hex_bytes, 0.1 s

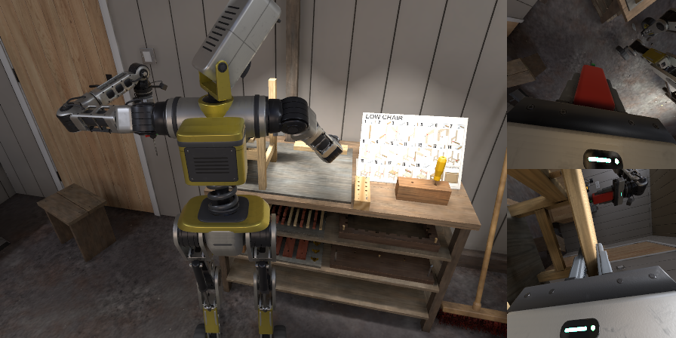R -15 610 1349, -100 0 -4, 0 -100 0, 18. L -446 544 1253, 0 100 0, 45 0 -89, 42. Base. Camera 1620, -2 53 85, 100 4 0

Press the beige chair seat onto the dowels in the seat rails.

8017ED7FE800800800FFF800800800800800800B61800800800
